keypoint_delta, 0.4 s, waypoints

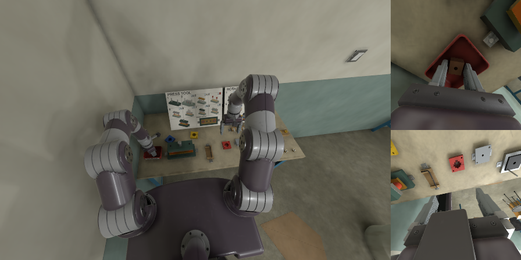R 216 678 454, 4 97 -23, 100 -2 9, 94. L -303 854 395, 0 100 0, 60 1 -80, 40. Camera 881, 0 82 57, 100 0 0

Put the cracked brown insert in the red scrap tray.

R500500500496500500505500501 L500469498524501469475500532
